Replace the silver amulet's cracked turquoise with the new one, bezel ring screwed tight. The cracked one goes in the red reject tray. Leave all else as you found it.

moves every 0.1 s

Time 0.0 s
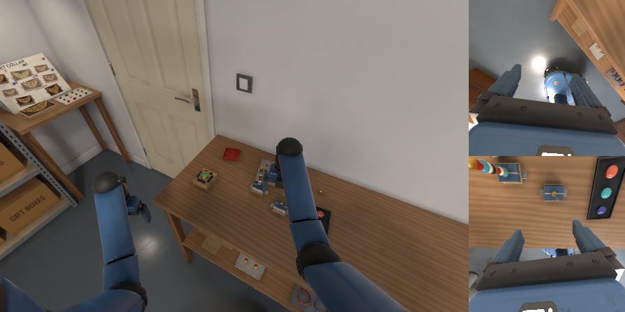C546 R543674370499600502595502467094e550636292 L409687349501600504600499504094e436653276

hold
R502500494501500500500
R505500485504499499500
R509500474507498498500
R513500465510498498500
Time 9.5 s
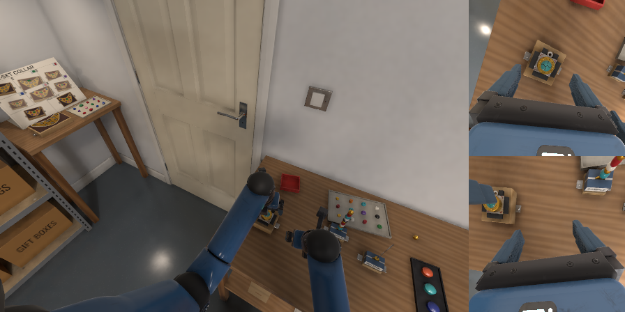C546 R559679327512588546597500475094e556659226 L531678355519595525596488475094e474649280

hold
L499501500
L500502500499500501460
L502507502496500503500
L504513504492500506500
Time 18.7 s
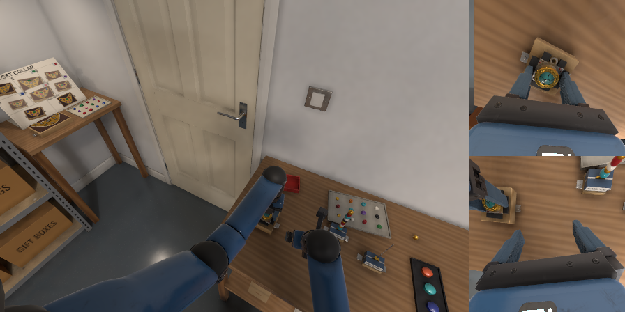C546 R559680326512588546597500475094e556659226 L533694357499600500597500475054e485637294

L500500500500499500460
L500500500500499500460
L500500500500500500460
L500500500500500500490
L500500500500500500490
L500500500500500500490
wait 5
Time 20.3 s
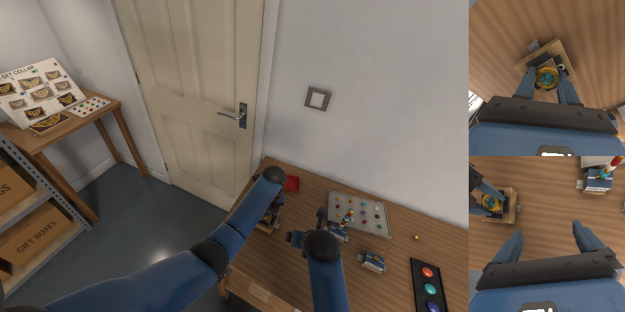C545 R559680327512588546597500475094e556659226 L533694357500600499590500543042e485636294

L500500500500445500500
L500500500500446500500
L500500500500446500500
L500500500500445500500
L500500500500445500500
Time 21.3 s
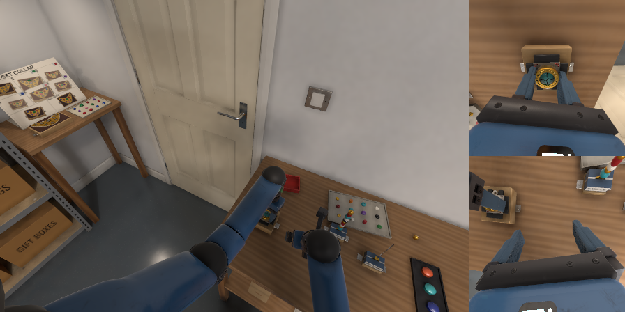C546 R559680326512588546597500475094e556659226 L533694357501600501418500558042e485637293

L500500499499446500500
L500500499499445500500
L500500499500445500500
L500500499500446500500
L500500499500446500500
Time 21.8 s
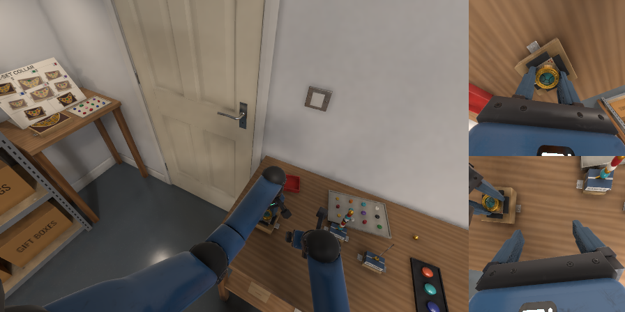C546 R559680326512588546597500475094e556659226 L533694358500600501409500460042e485637293

L500500499500445500500
L501500499500445500500
L501500499500445500500
L501500499500445500500
L501500499500445500500
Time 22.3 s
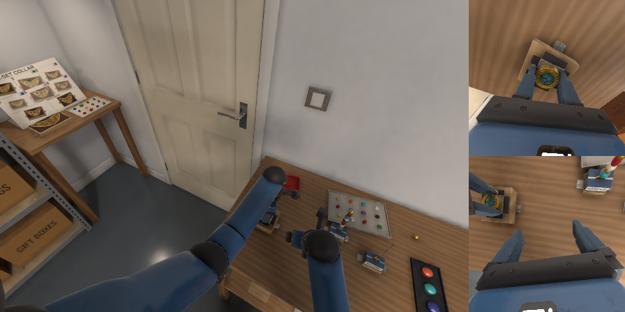C546 R559680326512588546597500475094e556659226 L533693357499600500489500401042e485637293

L501500499500447500500
L501500500500455500500
L501500500500465500512
L501500500500480499500
hold
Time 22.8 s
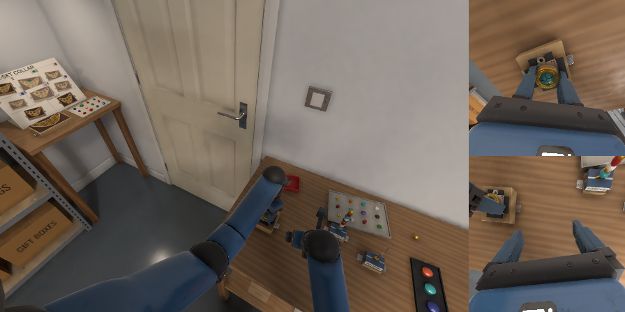C545 R559680327512588546597500475094e556659226 L533693357500600500550500413042e485637294

hold
hold
L500499500500500500500
L499499500500502500500
L500500500500514500500
L500500500500528500500
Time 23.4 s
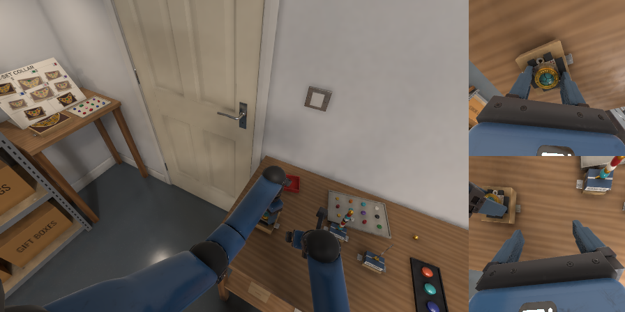C545 R559680327512588546597500475094e556659226 L533694357500600500542500409054e485637294

L500500500500541500500
L500500500500550500500
L500500500500554500500
L500499500500554500500
L500499500500554500500
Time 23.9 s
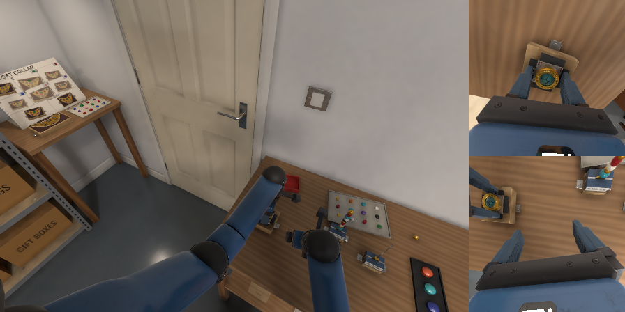C546 R559680326512588546597500475094e556659226 L533694357500600500463500407054e485637293

L500500499500555500500
L500500499500555500500
L500500500500555500500
L500499500500555500500
L500499500500554500500
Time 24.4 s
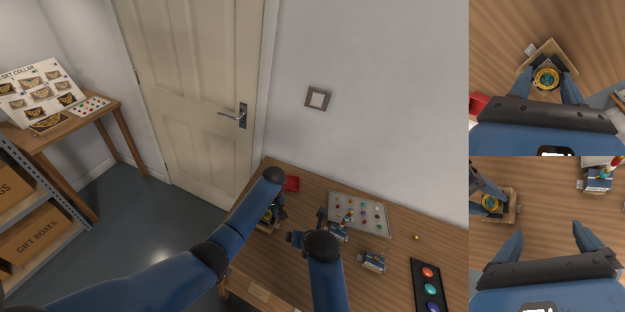C545 R559680327512588546597500475094e556659226 L533694357500600500401500485054e485637293

L500500500500554500500
L500500500500555500500
L500500500500555500500
L500500500500555500500
L500500500500555500500
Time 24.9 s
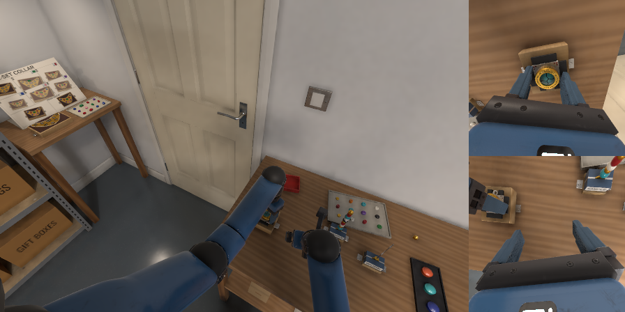C546 R559680326512588546597500475094e556659226 L533694357500600500445500584054e485637293

L500499500500554500500
L499499499500554500500
L499500499500554500500
L500500500500554500500
L500499500500555500500
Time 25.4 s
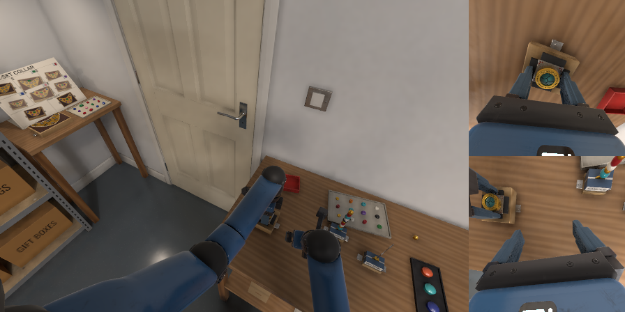C545 R559680327512588546597500475094e556659226 L533694357500600499543500590054e485637294

L500500500500555500500
L500500500500555500500
L500500500500555500500
L500500499500553500500
L500500500500545500500
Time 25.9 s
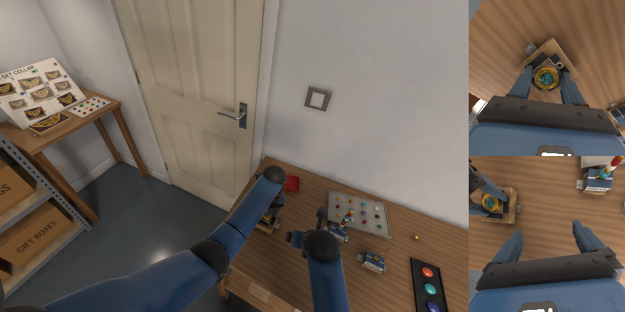C546 R559680326512588546597500475094e556659226 L533694357499600499600501509054e485636294

L500499500500535499500
L500499500500520499500
hold
hold
L500500500500500500460
L500500500500500500460
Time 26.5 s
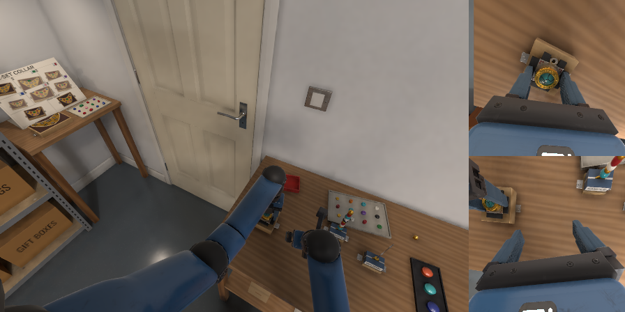C546 R559680326512588546597500475094e556659226 L533694357500600499597500475054e485636294

L500499500500499500460
hold
hold
L500500499500500500460
L500500499500500500490
L500500499500500500490
L500500500500500500490
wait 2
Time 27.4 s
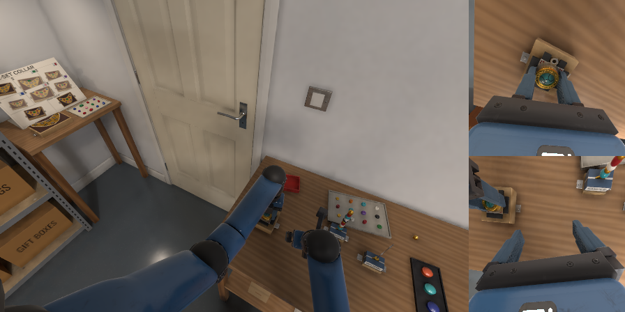C546 R559680327512588546597500475094e556659226 L533693357500600499597500476042e485636294

hold
hold
L500500500500487500500
L500500500500471500500
L500500500500458500500
L500500500500450501500
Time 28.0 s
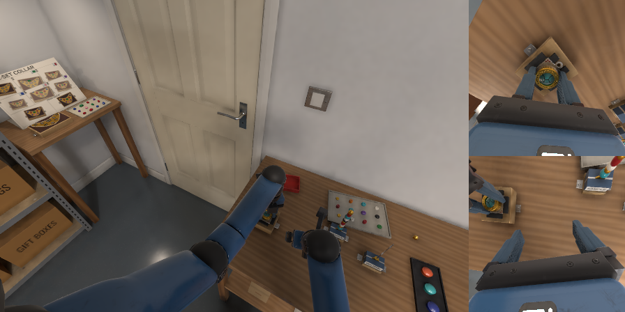C545 R559680327512588546597500475094e556659226 L533693357500600499597500524042e485636294

L500500500500447501500
L500500500500446500500
L500500500500445500500
L500500500500445500500
L500500500500445501500
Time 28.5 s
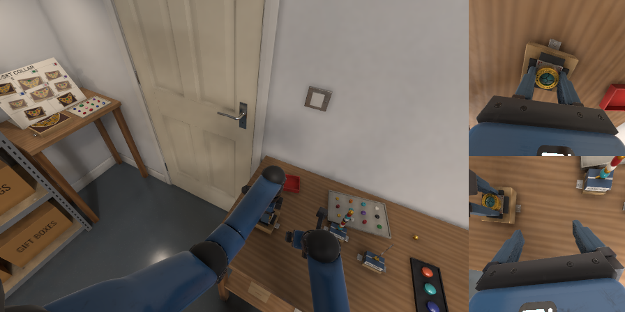C545 R559680327512588546597500475094e556659226 L533693357501600500529500596042e485637294

L500500500500445500500
L500500499500445500500
L500500499499445500500
L500500500499445500500
L500500500500445500500
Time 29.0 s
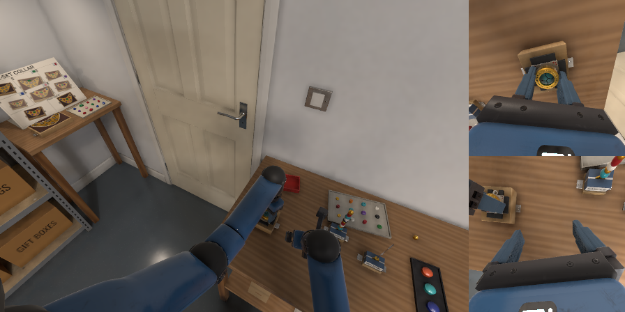C545 R559680327512588546597500475094e556659226 L533693357501600500432500573042e485637293

L500500500500446500500
L500500500499446500500
L500500500499445500500
L500500500500445500500
L500500499500445500500
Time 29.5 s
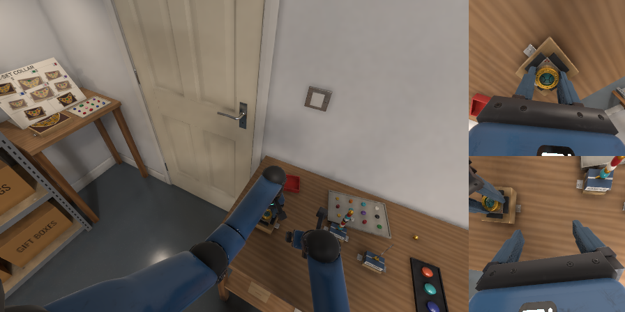C545 R559680327512588546597500475094e556659226 L533693357500600501402500479042e485637293

L500500499500446500500
L500500499500445500500
L500500500500445500500
L500500500500446500500
L500500500500445499500
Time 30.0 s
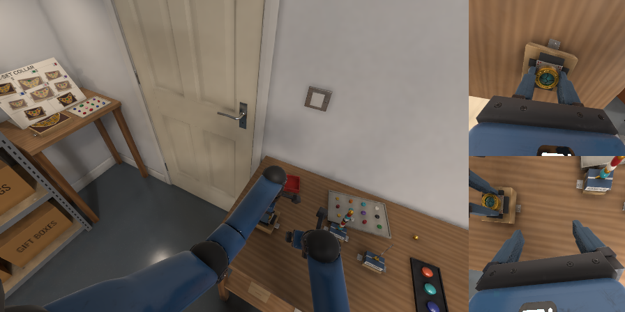C545 R559680327512588546597500475094e556659226 L533693358499600500468500405042e485637294

L500500500500445500500
L500500499500447500500
L500500499500454500500
L500500500500465500500
L500500500500480500500
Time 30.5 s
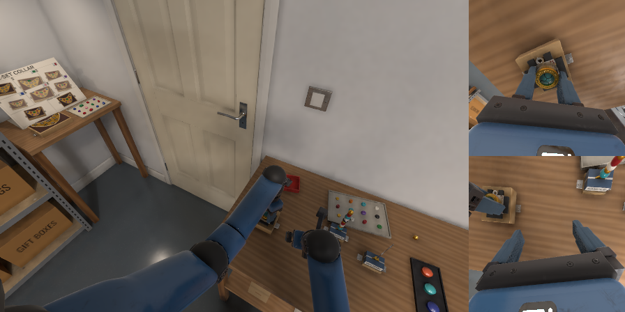C545 R559680327512588546597500475094e556659226 L533693357499600500548500412042e485636294

hold
hold
hold
L500493500
L499485500501500500500
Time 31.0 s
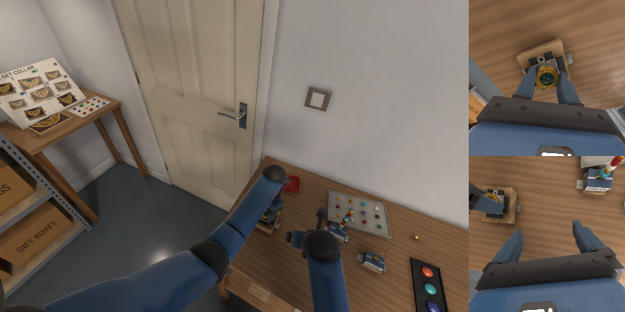C546 R559680326512588546597500475094e556659226 L533691357500600500550500413042e485636294

L494477499503499498500
L486474497505498496500
L472480494509496494500
R498500500 L460488492512494492500
R492500506500498500500 L456495491514493491500
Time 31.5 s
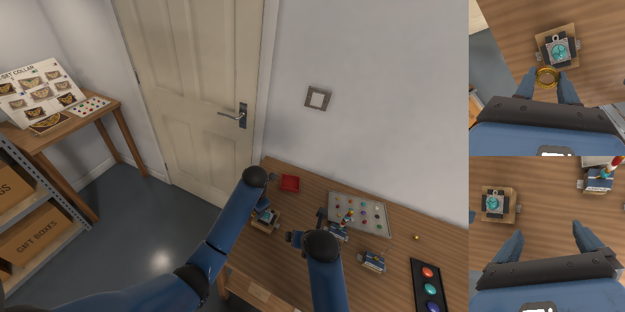C546 R558680327511588546597500475094e556659226 L519681355510598516557508418042e474647284

R485500514501496500500 L457498492514493491500
R478501523501494500500 L457500492514493492500
R473501529501492499500 L458502493514492493500
R470501532502492499500 L465503494511493495500
R469501533502492500500 L474502495507495497500
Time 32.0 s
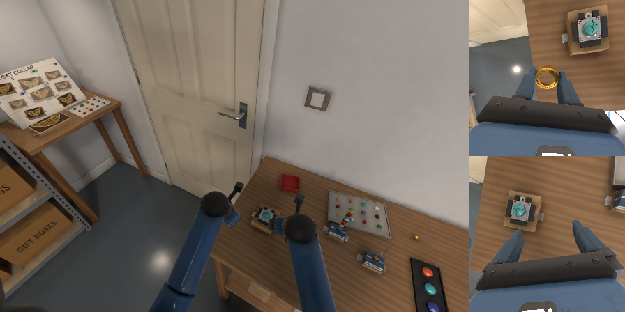C545 R545681341507587549599499488094e555659238 L498682351519589540568517429042e456658261

R470501532502493501500 L486501497504497499500
R472501529502494500500
R479501522501495500500
R485501515
R492500508501498501500
